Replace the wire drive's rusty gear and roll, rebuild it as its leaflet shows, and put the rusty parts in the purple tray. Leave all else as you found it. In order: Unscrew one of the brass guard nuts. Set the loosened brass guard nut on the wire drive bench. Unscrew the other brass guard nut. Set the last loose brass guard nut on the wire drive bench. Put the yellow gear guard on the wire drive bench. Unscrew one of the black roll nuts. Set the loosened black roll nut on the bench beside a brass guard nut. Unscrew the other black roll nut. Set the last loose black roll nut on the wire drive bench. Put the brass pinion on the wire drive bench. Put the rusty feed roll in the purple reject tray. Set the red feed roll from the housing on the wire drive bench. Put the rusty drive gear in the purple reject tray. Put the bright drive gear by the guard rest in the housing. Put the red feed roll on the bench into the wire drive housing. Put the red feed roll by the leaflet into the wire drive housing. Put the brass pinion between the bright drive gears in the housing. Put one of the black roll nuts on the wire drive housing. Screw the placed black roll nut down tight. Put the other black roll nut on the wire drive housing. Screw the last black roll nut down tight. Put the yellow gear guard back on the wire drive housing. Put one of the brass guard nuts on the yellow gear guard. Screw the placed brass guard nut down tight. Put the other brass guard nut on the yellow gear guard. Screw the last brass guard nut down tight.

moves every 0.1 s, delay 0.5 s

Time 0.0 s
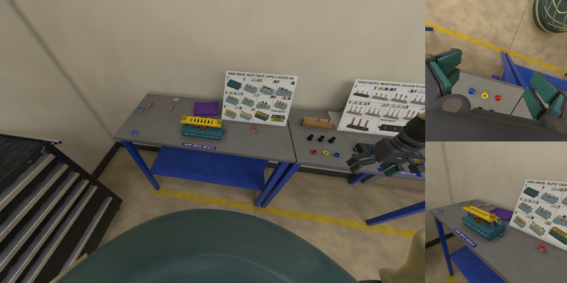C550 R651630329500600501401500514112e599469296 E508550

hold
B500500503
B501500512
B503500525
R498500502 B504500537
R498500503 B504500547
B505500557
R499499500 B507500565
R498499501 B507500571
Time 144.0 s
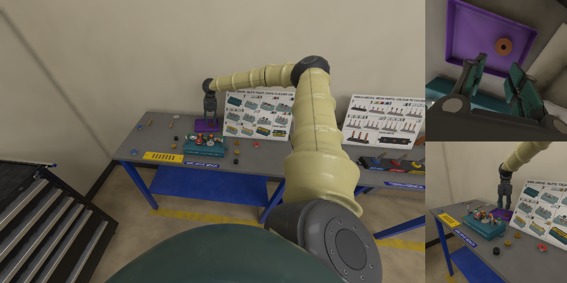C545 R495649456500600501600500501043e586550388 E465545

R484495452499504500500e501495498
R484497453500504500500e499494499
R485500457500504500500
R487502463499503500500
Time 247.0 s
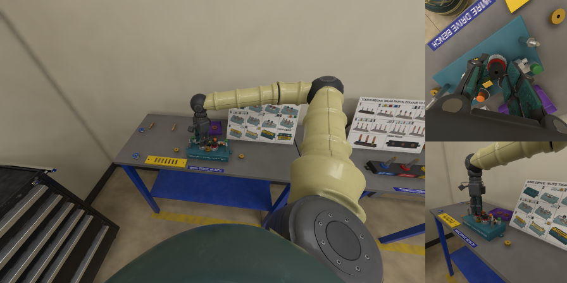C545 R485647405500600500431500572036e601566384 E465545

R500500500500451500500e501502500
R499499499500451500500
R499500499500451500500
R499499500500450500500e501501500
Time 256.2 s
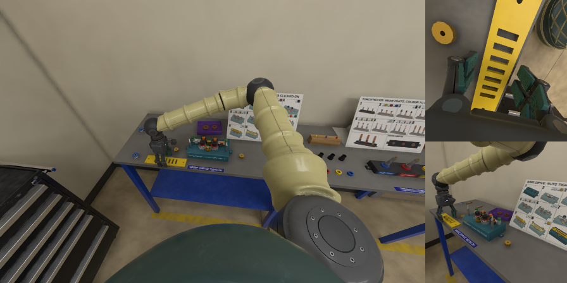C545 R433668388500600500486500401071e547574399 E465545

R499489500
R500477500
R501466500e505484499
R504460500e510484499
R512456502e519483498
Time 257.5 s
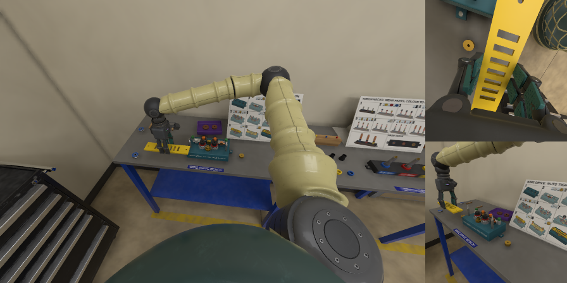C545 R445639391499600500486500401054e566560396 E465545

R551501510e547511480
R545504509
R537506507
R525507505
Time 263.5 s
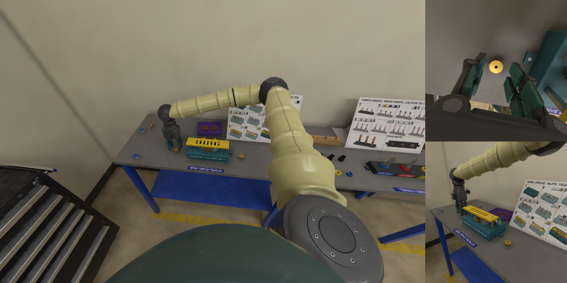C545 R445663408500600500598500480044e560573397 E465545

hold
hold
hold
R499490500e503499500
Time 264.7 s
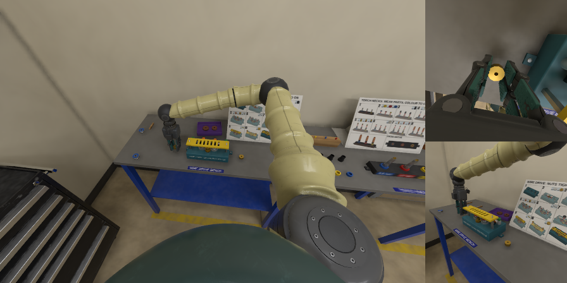C545 R445657408500600500600500493024e561571397 E465545

R536480492500459500500e537495490
R536493492499463499500e535501490
R531499493499469499500e529504491
R522503495500478499500
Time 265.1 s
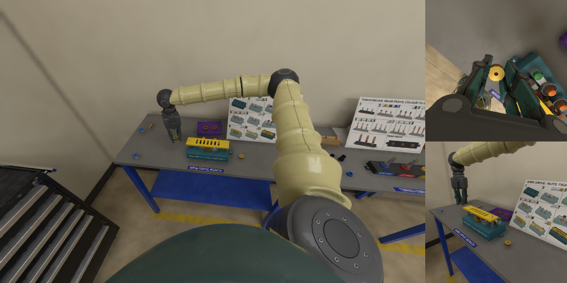C545 R452638407500600500585500553024e570563395 E465545

R515504496500485500500
R507502498
R502500499500498500500
hold
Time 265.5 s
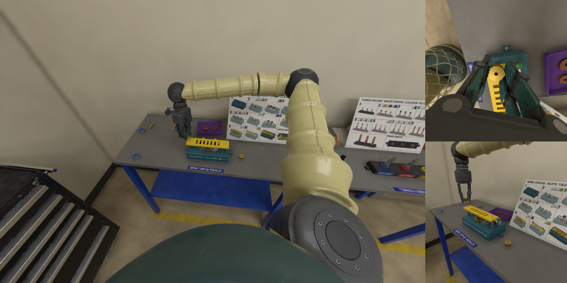C545 R466633404500600500543500590024e585563391 E465545

hold
R497502500
R494505502
R493505502
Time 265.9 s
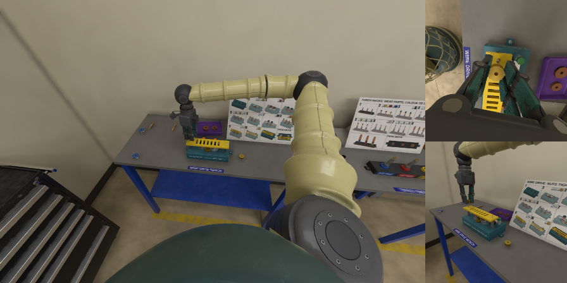C545 R470635403500600500531500595024e589563389 E465545

R494504501
R497506500
R499509500
R500510500
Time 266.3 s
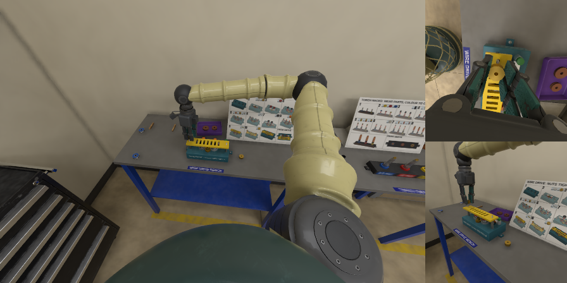C545 R469636403500600500531500595024e587564390 E465545

R500509499
R500506500
hold
hold
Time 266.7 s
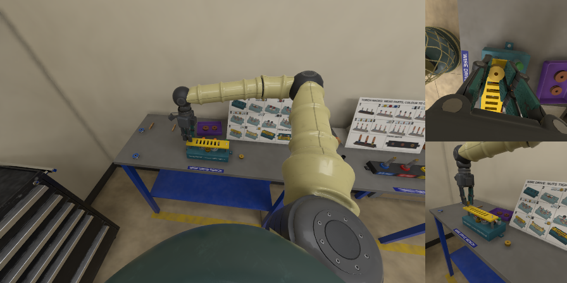C545 R468639404500600500531500595024e586564390 E465545

hold
R499502500
hold
hold
R499502500500522500500e501502500
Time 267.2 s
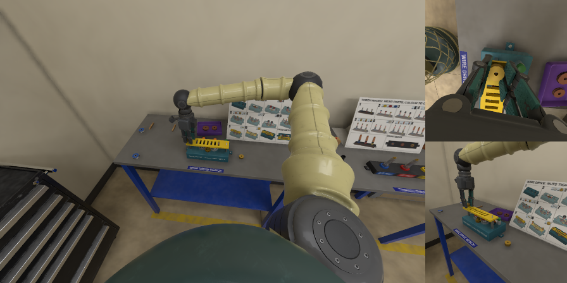C545 R468641404500600500531500595024e586565391 E465545

R499502500500543500500
R499502500500551500500e501502500
R499502500500552500500
R499502501500552500500e500501500
R500502501500552499500
R500502501500553499500e500501500
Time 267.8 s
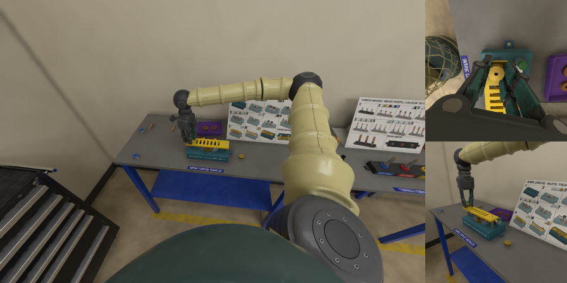C545 R468641404500600500559500581024e586565391 E465545

R500502501500553499500
R500502501500553499500e498503501
R500502501500553499500
R500502501500552499500e501499500
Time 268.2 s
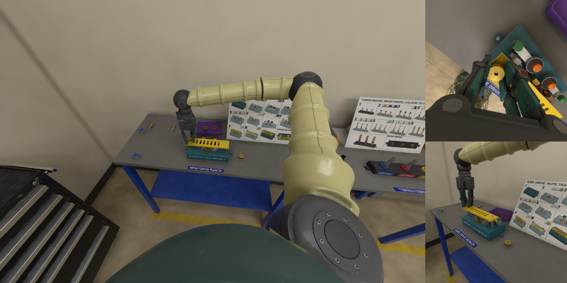C545 R468641404500600500599500517024e586564391 E465545

R500502500500553499500
R500502500500553499500e501500500
R500502500500552499500e499502501
R501502500500552499500
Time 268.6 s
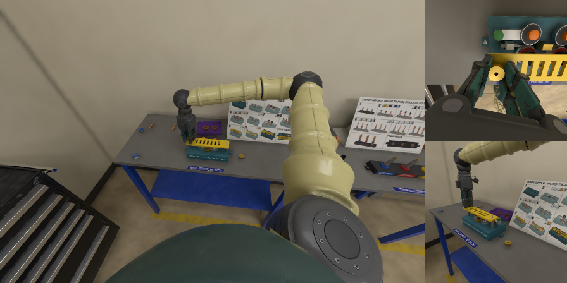C545 R468641404500600500582500442024e586565391 E465545

R501502500500553499500e500500500
R501502500500553499500
R501502500500553499500e501501500
R501501500500553499500
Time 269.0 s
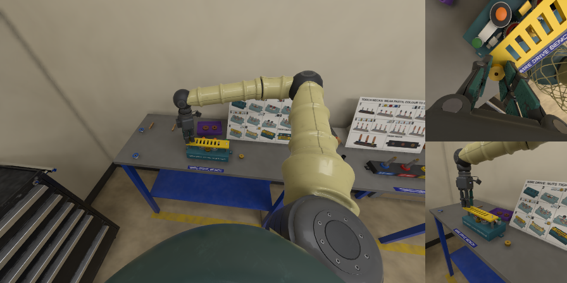C545 R468641404500600500517500402024e586565391 E465545

R500501500500553499500e501500500
R500501499500552499500
R500501499499552499500e501500500
R500501499499552499500
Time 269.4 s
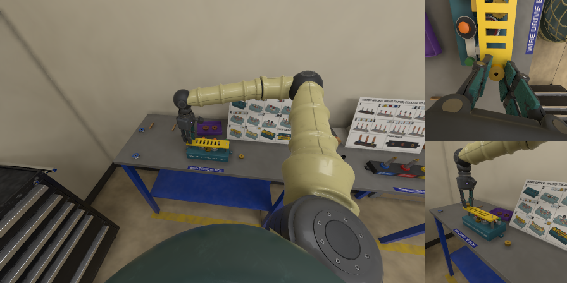C545 R468641404500600500442500418024e586564391 E465545

R500501499500553499500e499502501
R500501499500552499500
R500501499500552500500e499500500
R500501499500552499500
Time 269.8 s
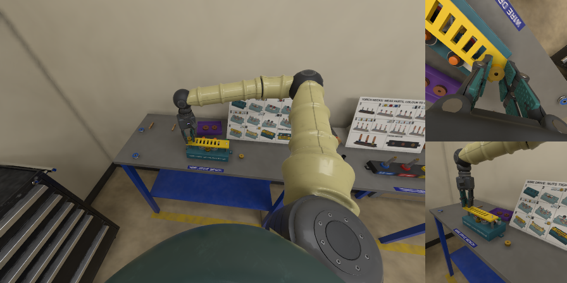C545 R468640404500600500401500483024e585563390 E465545

R500501499500552499500e500500500
R499501499500552500514
R499501500500537500512e498503501
hold
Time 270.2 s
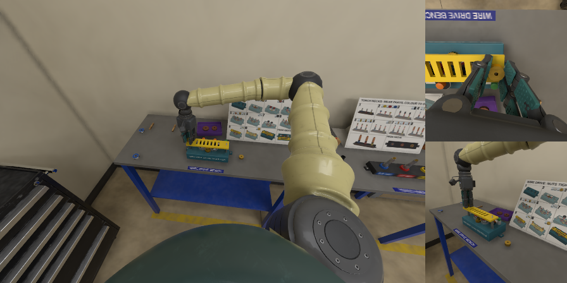C545 R468641404500600500419500558024e585564390 E465545

R500500499500488500500
R500500499500464500500
R500498500500451500500e499501500
R500499500500448500500
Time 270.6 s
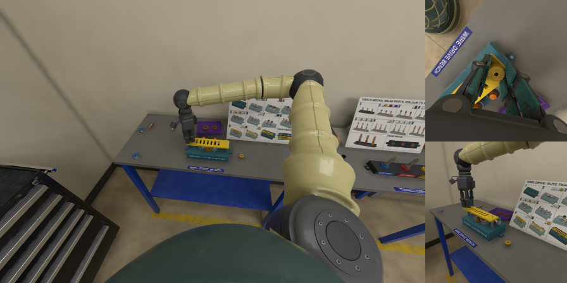C545 R468642404500600500475500597037e585564390 E465545

R500500499500448500500e499502500
R500499499500448500500
R500500499500448500500e500501500
R499499500500448500500
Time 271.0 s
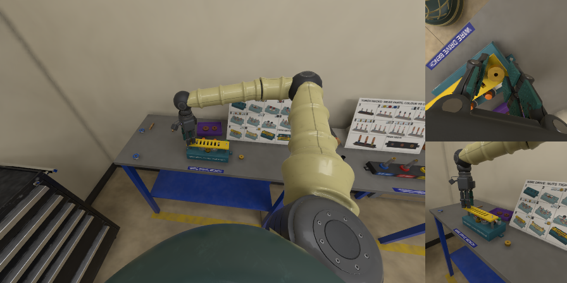C545 R468642404500600500437500578036e585565391 E465545

R500500500499449500500e501502500
R500499500500448500500
R500499499500448500500e501503500
R499499499500448500500
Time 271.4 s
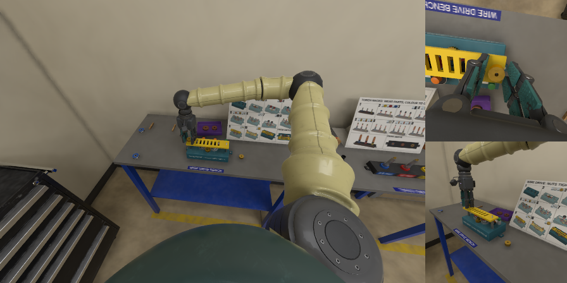C545 R468641404500600500400500510036e586564390 E465545

R499500499500448500500
R499499500500448501500e499501500
R500499499500449500500
R500499500500448500500e501502500
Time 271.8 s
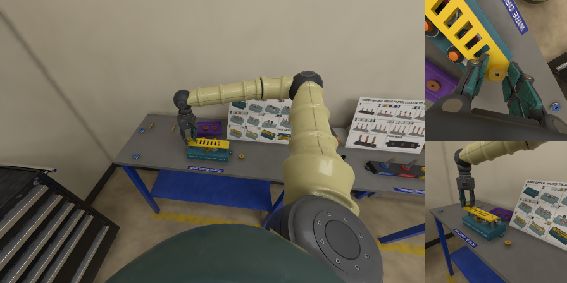C545 R468641404500600500423500437036e585565390 E465545

R499499500500448500500
R500500499500449500500e500501500
R500499499500448501500
R500499499500448501500e500503500
